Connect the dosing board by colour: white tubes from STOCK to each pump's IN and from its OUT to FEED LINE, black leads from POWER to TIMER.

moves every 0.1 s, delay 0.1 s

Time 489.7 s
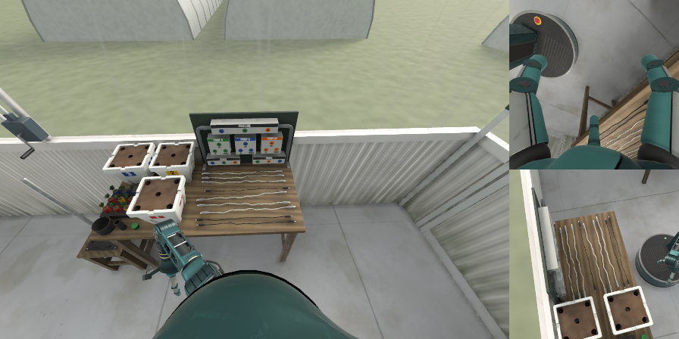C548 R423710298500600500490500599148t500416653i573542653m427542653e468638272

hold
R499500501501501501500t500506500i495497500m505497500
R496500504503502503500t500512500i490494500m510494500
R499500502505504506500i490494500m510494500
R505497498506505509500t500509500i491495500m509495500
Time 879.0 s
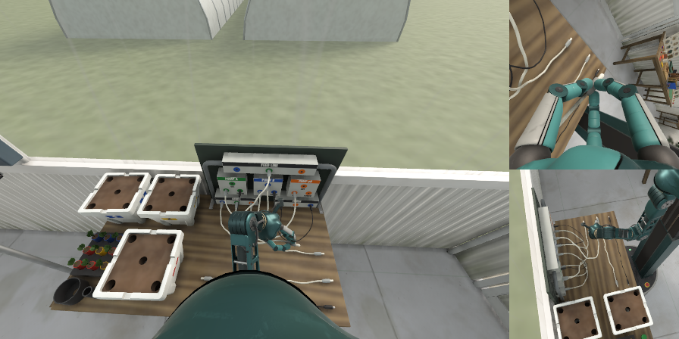C548 R531661310571567480509463407008t500489654i508505653m485509653e498650249

R500495500e500489498
hold
hold
hold
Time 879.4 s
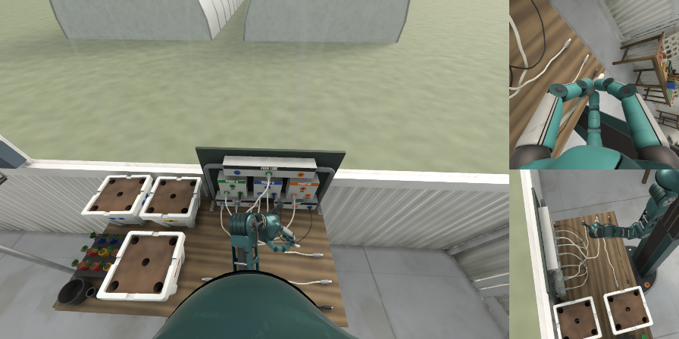C548 R531663310571567480509463407008t500489654i508505652m485509653e498649248

hold
R495499503500496500500
R490499507500492500500
R484499511500488500500
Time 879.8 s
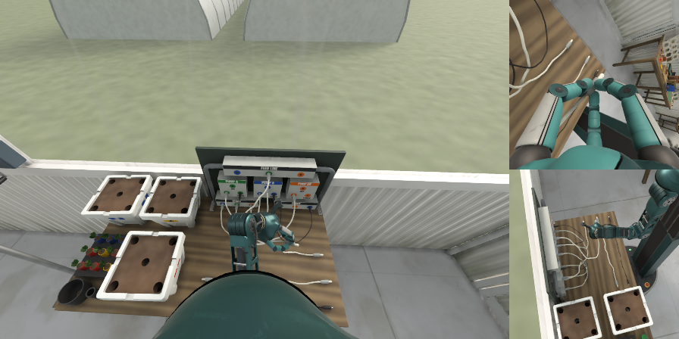C548 R530663311572567483513463408008t500489654i508505652m485509653e498649248

R481500514500484499500
R479500515500482499500
R479500515500482500500
R480500515500483500500
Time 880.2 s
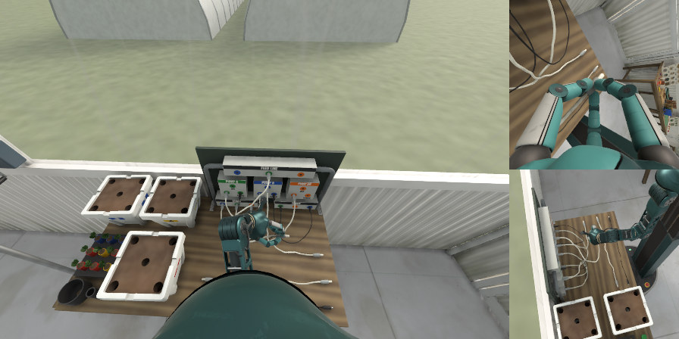C548 R521663318575566501534463414008t500489654i508505652m485509653e498649246

R480500516500483500500
R480500516500482500500
R480500516500482500500
R480500516501483500500
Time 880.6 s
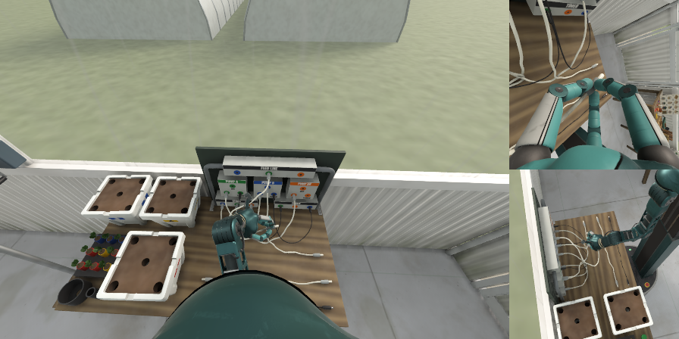C548 R512663326572566521556462426008t500489654i508505653m485509653e498649245

R480501516501483500500
R480501516500482500500
R481501516500482500500
R481500516500482500500
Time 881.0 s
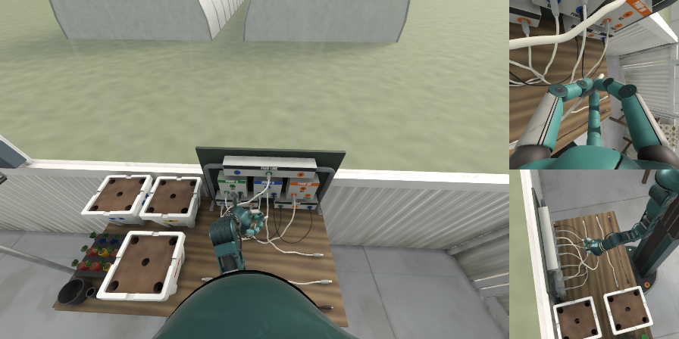C548 R503663333565565539573462443008t500489654i508505653m485509653e498649245

R481500517501482500500
R481501517501483500500
R481502517500483500500
R481501517500482500500
